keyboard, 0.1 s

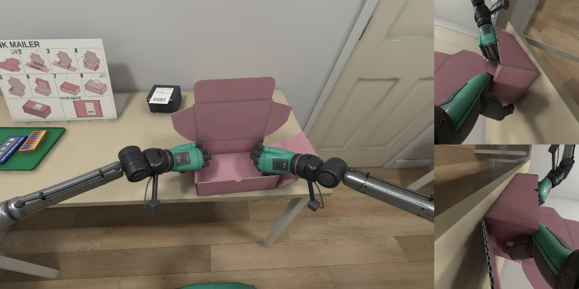R 149 482 381, -8 56 82, -100 -1 -9, 0, tips 10 42 124, 21 57 126, 3 54 125, -12 53 121, -28 52 109. L -67 484 351, 4 83 56, -98 14 -14, 23, tips 15 -31 124, 21 -70 125, 4 -67 125, -13 -65 122, -28 -66 109. Base. Head -2 41. Camera 1290, 0 74 67, 100 0 0

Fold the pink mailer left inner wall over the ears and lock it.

L> a1 l1 x3 thumb 0 -1 0 little 0 -2 0
